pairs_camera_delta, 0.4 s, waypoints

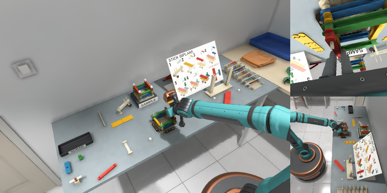R 145 87 1107, -27 14 95, -87 39 -30, 11. Base. Camera 902, -9 -73 -67

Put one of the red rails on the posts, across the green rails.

position x=+0 y=+0 z=+0 rotation rx=+0.8 ry=-0.1 rz=+0.4 grip=+16 | base forward=+0 left=+0 turn_left=+0.0
